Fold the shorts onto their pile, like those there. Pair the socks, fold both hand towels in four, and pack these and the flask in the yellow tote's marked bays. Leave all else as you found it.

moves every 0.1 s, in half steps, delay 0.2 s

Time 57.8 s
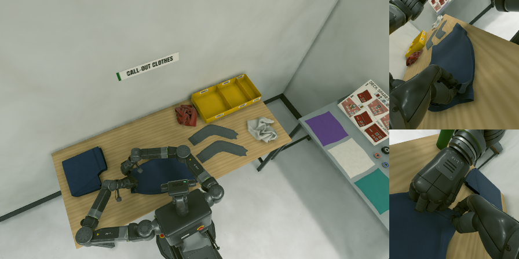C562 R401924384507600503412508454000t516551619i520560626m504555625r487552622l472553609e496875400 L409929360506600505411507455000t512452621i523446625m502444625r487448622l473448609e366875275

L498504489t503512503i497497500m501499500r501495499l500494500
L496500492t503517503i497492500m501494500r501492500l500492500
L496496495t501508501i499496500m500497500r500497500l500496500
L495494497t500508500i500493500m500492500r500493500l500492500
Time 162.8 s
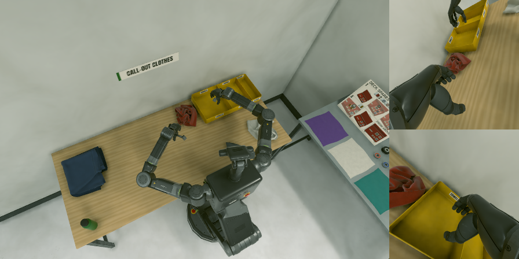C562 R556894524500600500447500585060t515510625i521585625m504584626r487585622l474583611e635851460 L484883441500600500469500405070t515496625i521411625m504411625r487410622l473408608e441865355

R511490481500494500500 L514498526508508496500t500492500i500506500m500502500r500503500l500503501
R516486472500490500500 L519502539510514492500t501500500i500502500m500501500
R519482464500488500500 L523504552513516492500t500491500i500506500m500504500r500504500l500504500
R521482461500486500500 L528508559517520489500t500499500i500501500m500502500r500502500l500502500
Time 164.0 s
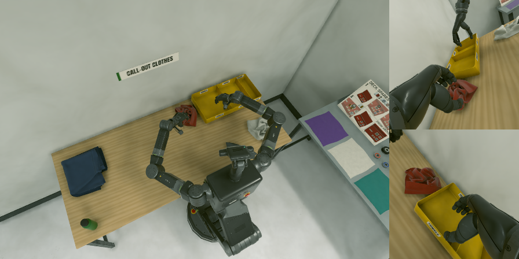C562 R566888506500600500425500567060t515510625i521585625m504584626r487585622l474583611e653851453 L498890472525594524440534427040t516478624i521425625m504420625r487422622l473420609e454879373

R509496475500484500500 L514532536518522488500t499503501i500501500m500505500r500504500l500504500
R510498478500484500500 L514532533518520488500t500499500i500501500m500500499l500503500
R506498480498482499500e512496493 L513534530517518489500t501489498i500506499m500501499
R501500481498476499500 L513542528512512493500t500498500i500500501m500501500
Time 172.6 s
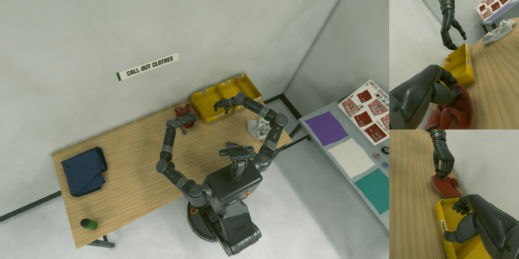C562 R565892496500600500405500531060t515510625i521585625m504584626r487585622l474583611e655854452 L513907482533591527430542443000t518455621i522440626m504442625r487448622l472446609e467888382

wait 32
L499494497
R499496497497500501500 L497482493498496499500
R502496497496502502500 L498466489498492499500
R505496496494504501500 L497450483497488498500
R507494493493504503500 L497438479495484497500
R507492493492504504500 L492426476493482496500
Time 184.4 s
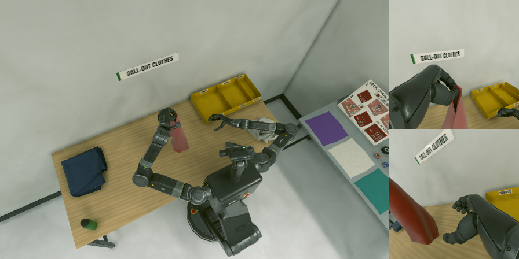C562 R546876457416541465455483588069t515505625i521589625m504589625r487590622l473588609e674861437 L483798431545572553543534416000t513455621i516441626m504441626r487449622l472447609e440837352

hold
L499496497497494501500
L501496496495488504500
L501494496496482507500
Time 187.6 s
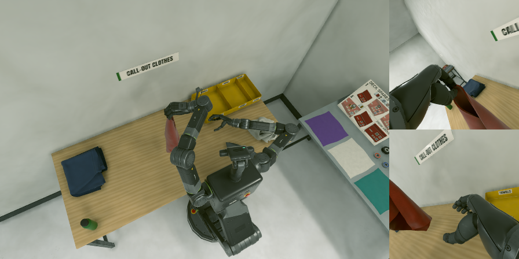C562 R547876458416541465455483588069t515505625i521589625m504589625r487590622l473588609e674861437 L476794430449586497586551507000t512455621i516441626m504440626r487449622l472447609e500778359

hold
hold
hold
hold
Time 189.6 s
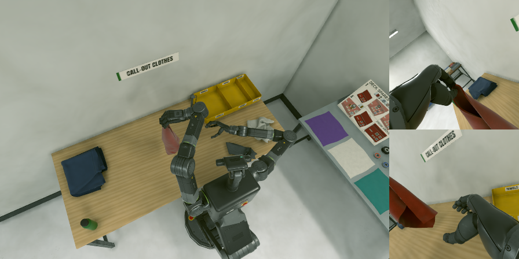C562 R537875434416541465455483587069t515505625i521589625m504589625r487590622l473588609e665861414 L466794406448585494584553511000t512455621i516441626m504440626r487449622l472447609e492778336

B459547501
B461545501
B466540500
B470534500
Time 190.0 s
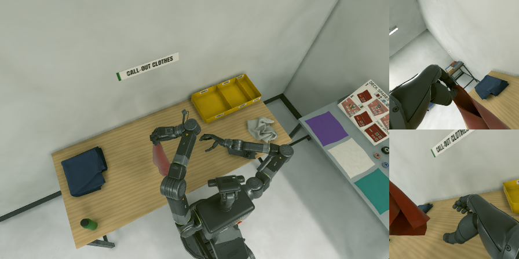C562 R528875412416541465455483587069t515505625i521589625m504589625r487590622l473588609e655861389 L458794384448585493584553511000t512455621i516441626m504440626r487449622l472447609e483778312

B477526500
B485518500
B493508500
hold
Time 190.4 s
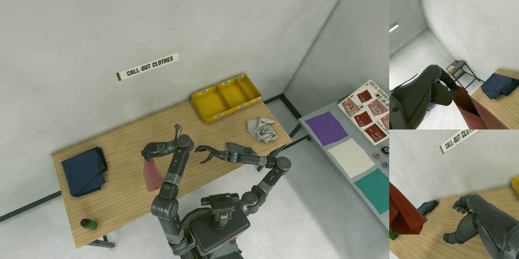C562 R521875393416542465455483587069t515505625i521589625m504589625r487590622l473588609e649861374 L450794365448585494584553511000t512455621i516441626m504440626r487449622l472447609e477778297

hold
hold
R498498496
hold
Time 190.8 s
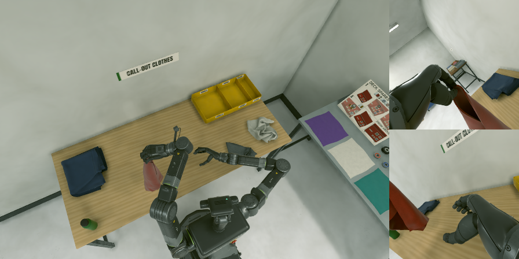C562 R521876395416541465455483588069t515505625i521589625m504589625r487590622l473588609e649861374 L451794367447585493584553510000t512455621i516441626m504440626r487449622l472447609e477778296

hold
hold
hold
hold
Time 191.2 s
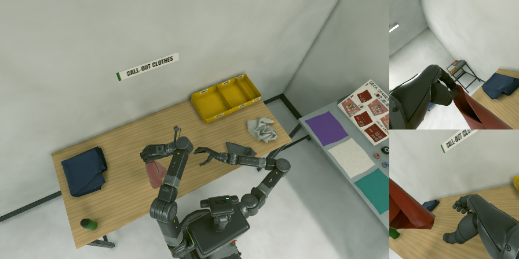C562 R521876394416541465455483587069t515505625i521589625m504589625r487590622l473588609e649861374 L450794366448585493584553511000t512455621i516441626m504440626r487449622l472447609e477778296

hold
hold
hold
hold
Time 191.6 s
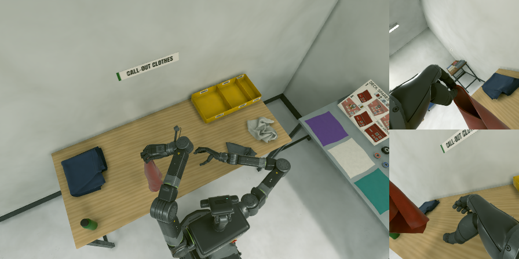C562 R521876394416541465455483588069t515505625i521589625m504589625r487590622l473588609e649861374 L451794366447585493584553511000t512455621i516441626m504440626r487449622l472447609e477778296

hold
hold
hold
hold
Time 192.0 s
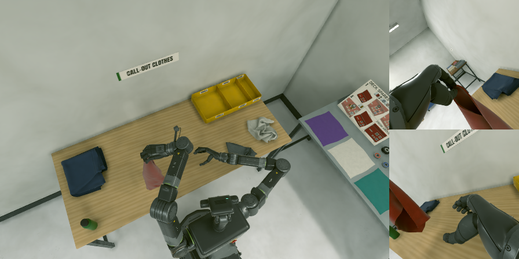C562 R521876394416541465455483587069t515505625i521589625m504589625r487590622l473588609e649861374 L451794366448585493584553511000t512455621i516441626m504440626r487449622l472447609e477778296

hold
hold
hold
hold
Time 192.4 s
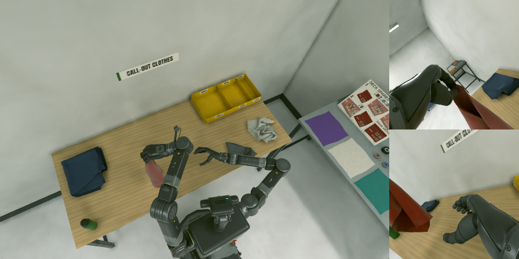C562 R521876394416541465455483587069t515505625i521589625m504589625r487590622l473588609e649861374 L451794366447585493584553511000t512455621i516441626m504440626r487449622l472447609e477778296

hold
hold
hold
hold
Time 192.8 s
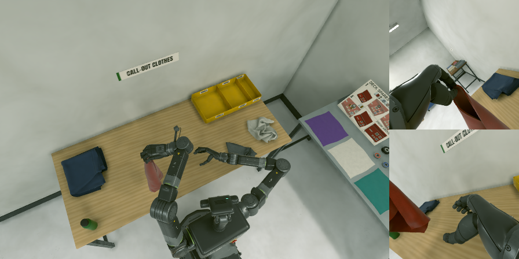C562 R521876394416541465455483587069t515505625i521589625m504589625r487590622l473588609e649861374 L451794366447585493584553511000t512455621i516441626m504440626r487449622l472447609e477778296

hold
hold
hold
hold
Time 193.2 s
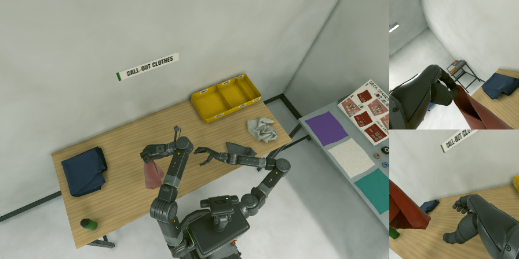C562 R521876394416541465455483587069t515505625i521589625m504589625r487590622l473588609e649861374 L451794366447585493584553511000t512455621i516441626m504440626r487449622l472447609e477778296

hold
hold
hold
hold
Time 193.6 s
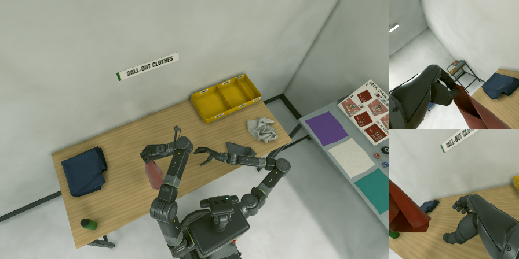C562 R521876394416541465455483587069t515505625i521589625m504589625r487590622l473588609e649861374 L451794366447585493584553511000t512455621i516441626m504440626r487449622l472447609e477778296

hold
hold
hold
hold
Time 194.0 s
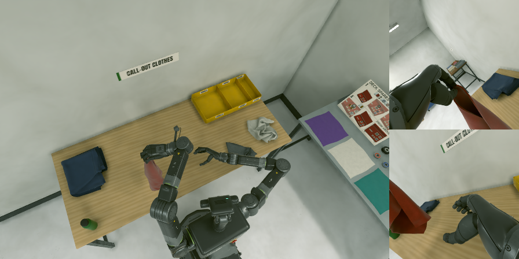C562 R521876394416541465455483587069t515505625i521589625m504589625r487590622l473588609e649861374 L451794366447585493584553511000t512455621i516441626m504440626r487449622l472447609e477778296

hold
hold
hold
hold
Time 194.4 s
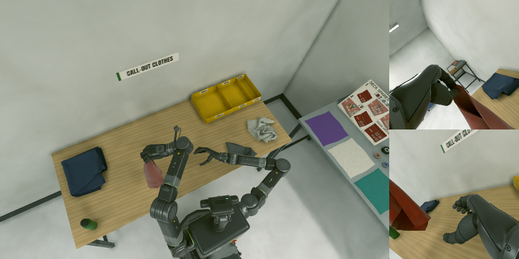C562 R521876394416541465455483587069t515505625i521589625m504589625r487590622l473588609e649861374 L451794366447585493584553511000t512455621i516441626m504440626r487449622l472447609e477778296

hold
hold
hold
hold
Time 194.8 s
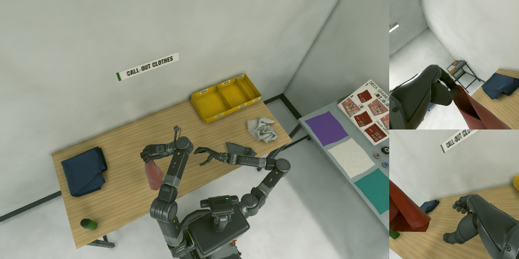C562 R521876394416541465455483587069t515505625i521589625m504589625r487590622l473588609e649861374 L451794366447585493584553511000t512455621i516441626m504440626r487449622l472447609e477778296

hold
hold
hold
hold
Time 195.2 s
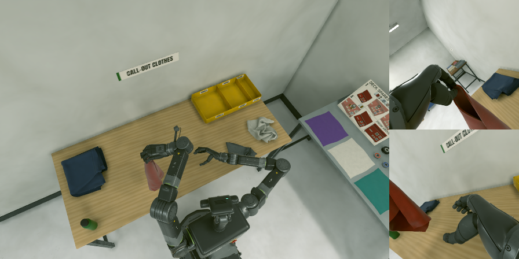C562 R521876394416541465455483587069t515505625i521589625m504589625r487590622l473588609e649861374 L451794366447585493584553511000t512455621i516441626m504440626r487449622l472447609e477778296

hold
hold
hold
hold
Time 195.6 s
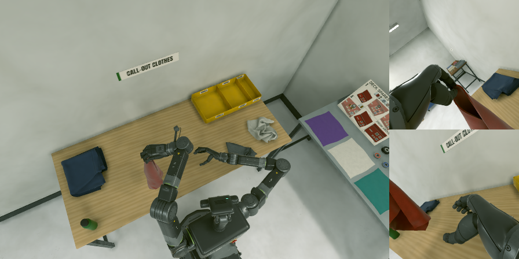C562 R521876394416541465455483587069t515505625i521589625m504589625r487590622l473588609e649861374 L451794366447585493584553511000t512455621i516441626m504440626r487449622l472447609e477778296

hold
hold
hold
hold
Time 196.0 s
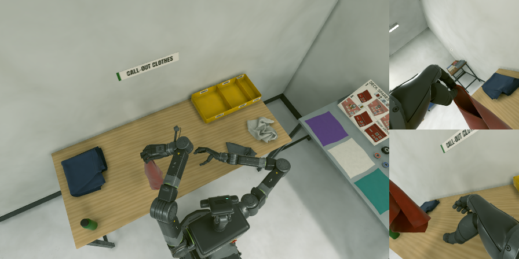C562 R521876394416541465455483587069t515505625i521589625m504589625r487590622l473588609e649861374 L451794366447585493584553511000t512455621i516441626m504440626r487449622l472447609e477778296

hold
hold
hold
hold
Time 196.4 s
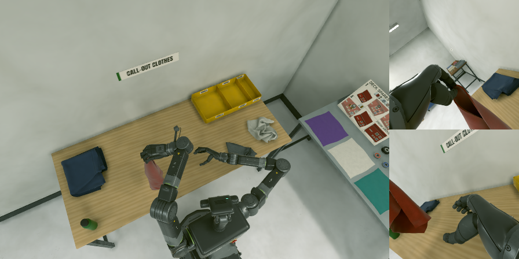C562 R521876394416541465455483587069t515505625i521589625m504589625r487590622l473588609e649861374 L451794366447585493584553511000t512455621i516441626m504440626r487449622l472447609e477778296

hold
hold
hold
hold
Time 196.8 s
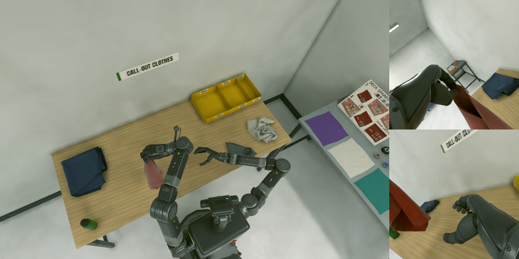C562 R521876394416541465455483587069t515505625i521589625m504589625r487590622l473588609e649861374 L451794366447585493584553511000t512455621i516441626m504440626r487449622l472447609e477778296

hold
hold
hold
hold
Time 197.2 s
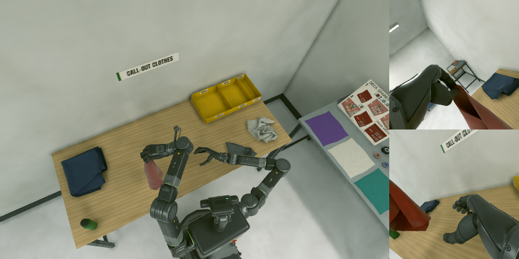C562 R521876394416541465455483587069t515505625i521589625m504589625r487590622l473588609e649861374 L451794366447585493584553511000t512455621i516441626m504440626r487449622l472447609e477778296

hold
hold
hold
hold
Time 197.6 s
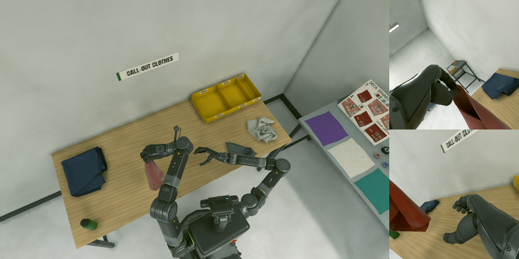C562 R521876394416541465455483587069t515505625i521589625m504589625r487590622l473588609e649861374 L451794366447585493584553511000t512455621i516441626m504440626r487449622l472447609e477778296

hold
hold
hold
hold
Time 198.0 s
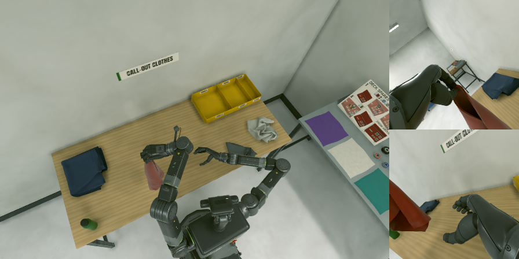C562 R521876394416541465455483587069t515505625i521589625m504589625r487590622l473588609e649861374 L451794366447585493584553511000t512455621i516441626m504440626r487449622l472447609e477778296

hold
hold
hold
hold
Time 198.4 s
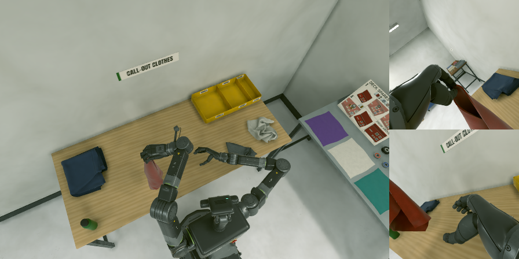C562 R521876394416541465455483587069t515505625i521589625m504589625r487590622l473588609e649861374 L451794366447585493584553511000t512455621i516441626m504440626r487449622l472447609e477778296

hold
hold
hold
hold
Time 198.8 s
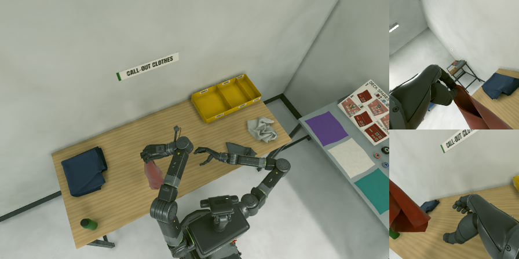C562 R521876394416541465455483587069t515505625i521589625m504589625r487590622l473588609e649861374 L451794366447585493584553511000t512455621i516441626m504440626r487449622l472447609e477778296

hold
hold
hold
hold
hold
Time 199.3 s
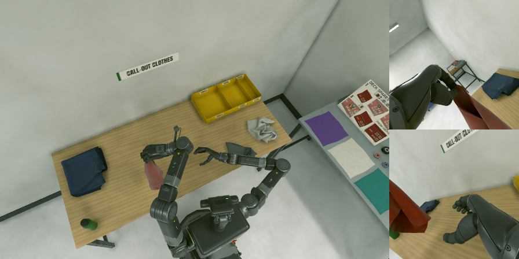C562 R521876394416541465455483587069t515505625i521589625m504589625r487590622l473588609e649861374 L451794366447585493584553511000t512455621i516441626m504440626r487449622l472447609e477778296

hold
hold
hold
hold
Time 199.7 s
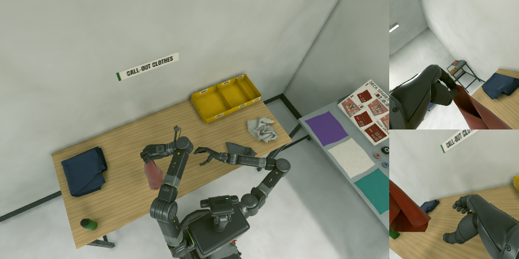C562 R521876394416541465455483587069t515505625i521589625m504589625r487590622l473588609e649861374 L451794366447585493584553511000t512455621i516441626m504440626r487449622l472447609e477778296

hold
hold
hold
hold
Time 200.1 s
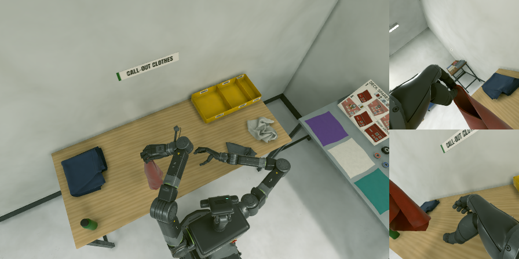C562 R521876394416541465455483587069t515505625i521589625m504589625r487590622l473588609e649861374 L451794366447585493584553511000t512455621i516441626m504440626r487449622l472447609e477778296

hold
hold
hold
hold
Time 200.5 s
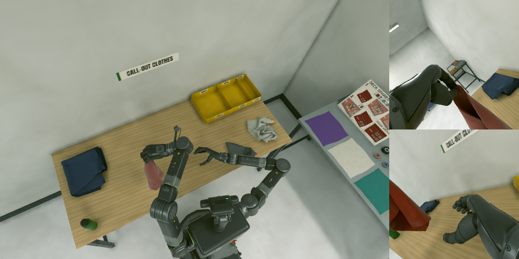C562 R521876394416541465455483587069t515505625i521589625m504589625r487590622l473588609e649861374 L451794366447585493584553511000t512455621i516441626m504440626r487449622l472447609e477778296

hold
hold
hold
hold
hold
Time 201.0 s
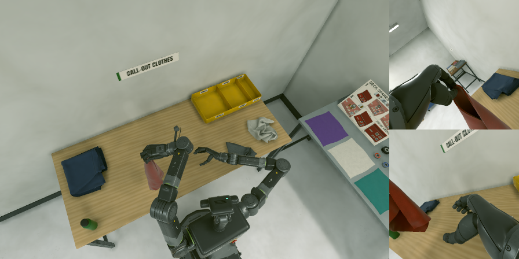C562 R521876394416541465455483587069t515505625i521589625m504589625r487590622l473588609e649861374 L451794366447585493584553511000t512455621i516441626m504440626r487449622l472447609e477778296

hold
hold
hold
hold
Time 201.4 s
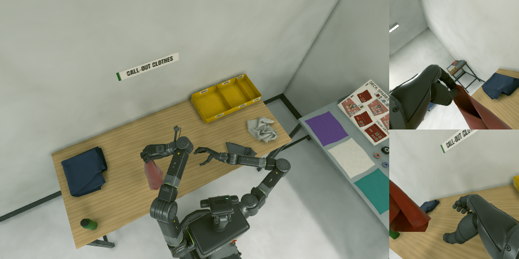C562 R521876394416541465455483587069t515505625i521589625m504589625r487590622l473588609e649861374 L451794366447585493584553511000t512455621i516441626m504440626r487449622l472447609e477778296

hold
hold
hold
R482504488499502502500t500498500r500499500l499502499
R463512476497504501500t500504500i500497500m500498500r500498500l499501500
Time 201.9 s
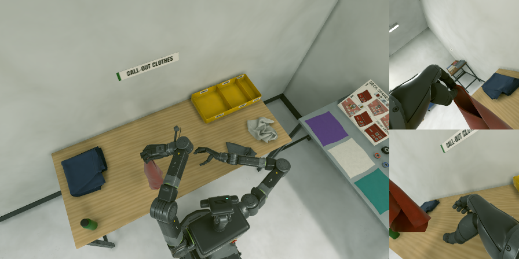C562 R521876394416541465455483587069t515505625i521589625m504589625r487590622l473588609e649861374 L451794366447585493584553511000t512455621i516441626m504440626r487449622l472447609e477778296

R444518465496508502500t500501500i500498500
R437518461495510504500t500504500i500497500r500497500l500500499
R430520454493512507500t501516499i500490500m500494499l500499500
R431520452493514507500t500503500i500497500m500497500r500497500l500499500
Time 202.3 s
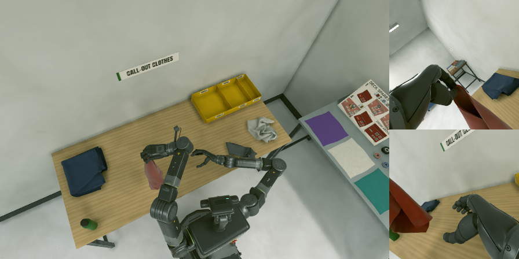C562 R512879389414540467458484590066t515507625i521587625m504587625r487588622l472589609e640874378 L451794366447585493584553511000t512455621i516441626m504440626r487449622l472447609e477778296

R437518451493518507500t500505500i500496500m500496500l500499500e416594504
R446516452493522507500t500494500i500503500m500500501
R451514451493526507500i500502500
R456512451492528509500t500497500i500502500r500499500
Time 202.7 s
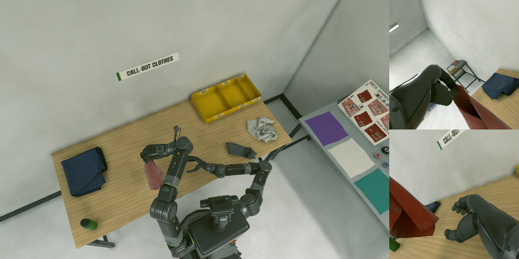C562 R497883378408533477472488595054t515514625i521582625m504583625r487585622l473586609e622894379 L451794366448585493584553511000t512455621i516441626m504440626r487449622l472447609e477778296

R460510452493530510500t500499500
R466510451493532510500i500499500m500499499r500499500l500499500e402582442
R469510448493532510500e405570437
R473508451493530510500r500499500
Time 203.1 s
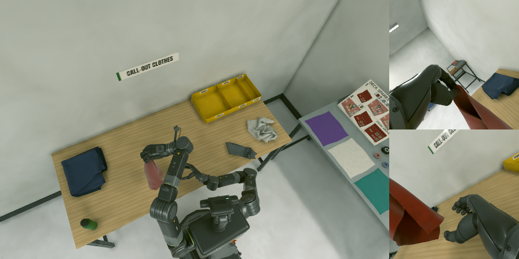C562 R490885371404526493491492599058t515511625i521583625m504584626r487584622l473586609e602914369 L451794366448585493584553511000t512455621i516441626m504440626r487449622l472447609e477778296

R481506456493528507500t500501500
R488502461494526506500
R495502468496520507500
R498500477497514505500
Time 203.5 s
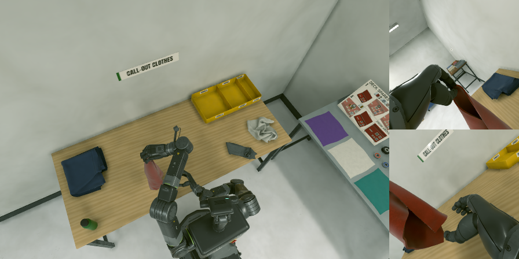C562 R485887361403520515515498599057t515511625i521583625m504583625r487583622l473585609e585924354 L450794366448585493584553511000t512455621i516441626m504440626r487449622l472447609e477778296

R499500487498508503500
hold
hold
hold
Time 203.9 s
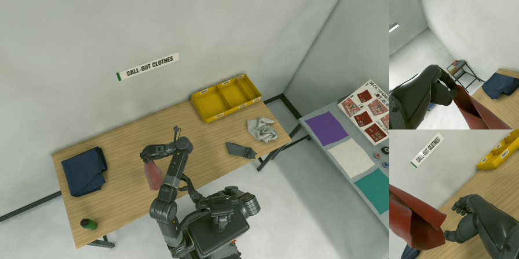C562 R485887358404517522522500598057t515511625i521583625m504583625r487583622l473585609e581927349 L450794366448585493584553511000t512455621i516441626m504440626r487449622l472447609e477778296

hold
hold
hold
hold
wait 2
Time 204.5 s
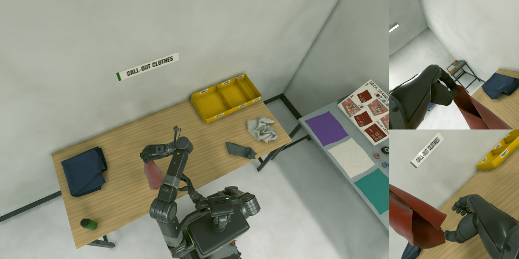C562 R485887358404517521522500598057t515511625i521583625m504583625r487583622l473585609e581927349 L450794366448585493584553511000t512455621i516441626m504440626r487449622l472447609e477778296

hold
hold
hold
hold
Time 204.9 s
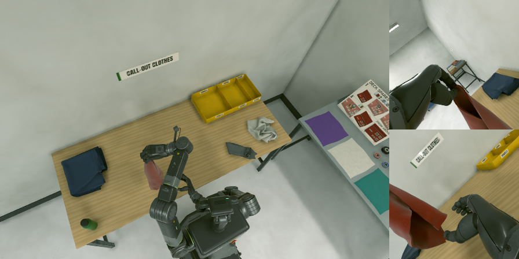C562 R485887358404517521522500598057t515511625i521583625m504583625r487583622l473585609e581927349 L450794366448585493584553511000t512455621i516441626m504440626r487449622l472447609e477778296

hold
hold
hold
hold
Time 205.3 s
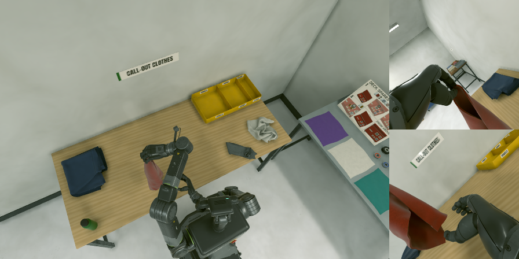C562 R485887358404517521522500598057t515511625i521583625m504583625r487583622l473585609e581927349 L450794366448585493584553511000t512455621i516441626m504440626r487449622l472447609e477778296

R493500496500504500500t500502500i500499500r500499500l500499500
R482500491500506500500t500508499i500496500m500498500r500497500l500497500e472500488
R468502483500510500500t500501500i500499500m500499500e456500480
R458504480500512500500t500511499i500493500m500496500r500496500l499496500e443498474
R455506477500514500500t499500500i500498500m500498500r500498500l499499500e436492481
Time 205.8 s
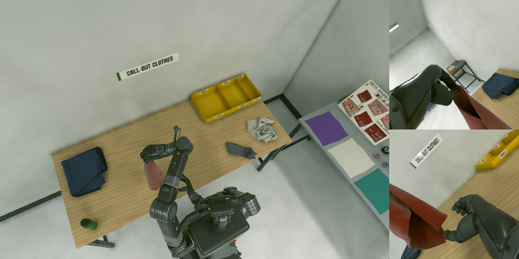C562 R481887356405517526526500597050t515516624i521580625m504581625r487581622l473583609e576927346 L451794366448585493584553511000t512455621i516441626m504440626r487449622l472447609e477778296

R456504480500514500500t500502500i500498500m500499500r500498500l500498500e436482496
R456502483500514500500t500496500m500498500e437474504
R454504486500512500500t500498500e439472505
R453506491500512500500e441470506
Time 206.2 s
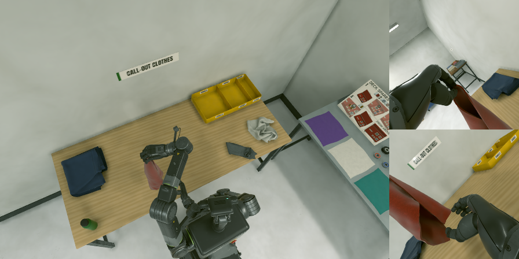C562 R471889352408517535536500593046t515518624i521577625m504579625r487578622l473580609e562924344 L450794366448585493584553511000t512455621i516441626m504440626r487449622l472447609e477778296

R455506496500512500500e442468507
R462502499500510500500e455472506
R476502501498506499500e469480503
R490500501
